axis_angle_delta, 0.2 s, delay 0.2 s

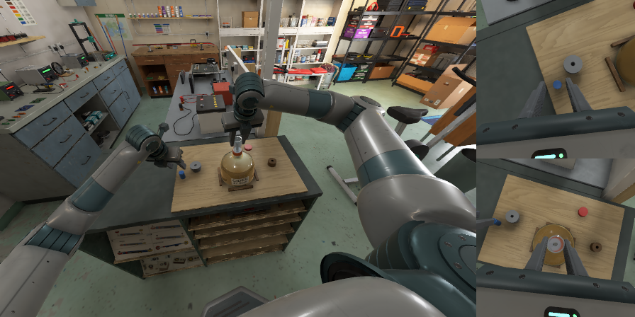R 603 -222 1099, 40 -3 -92, -8 -100 0, 36. L 683 34 978, 40 -19 -90, -42 -91 0, 48. Camera 128 -31 1493, 67 -27 -69, -38 -93 0

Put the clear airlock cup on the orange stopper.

right position: 0.1 0.0 -0.2; rotation: -0.26 0.78 0.57 0.9; gripper: 5.5
left position: 0.2 0.0 -0.1; rotation: 0.37 0.93 0.01 0.2
